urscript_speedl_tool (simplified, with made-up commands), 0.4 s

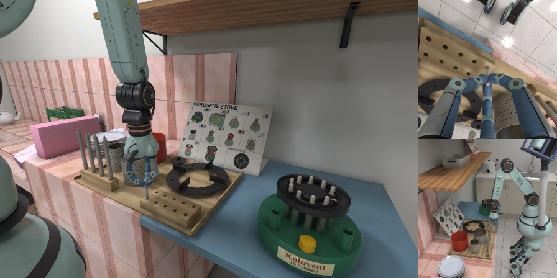R -185 307 515, 0 100 1, -86 0 51, 4, tips 0 -9 146, 9 5 146, -10 5 146. Base. Camera 406, 0 32 95, 100 -1 0

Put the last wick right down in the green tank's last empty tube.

speedl(in_tool([-0.001, 0.000, -0.078, 0.00, 0.00, 0.00]), a=5)
rq_move(255)
set_thumb([0.000, 0.000, 0.000])
set_index([0.000, 0.000, 0.000])
set_middle([0.000, 0.000, 0.000])
set_base([0.000, 0.000, 0.000])
